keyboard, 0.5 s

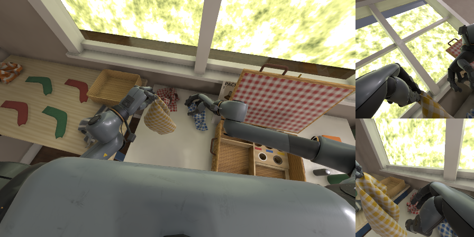R 56 549 336, -71 70 -9, -12 0 99, 36, tips 17 20 123, 26 73 125, 6 73 124, -13 40 67. L -102 448 326, 42 70 58, -41 72 -57, 0, tips 15 -39 124, 24 -50 125, 6 -50 124, -14 -43 56. Base. Head 6 63. Camera 1601, 0 89 46, 100 0 0

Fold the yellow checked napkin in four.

-
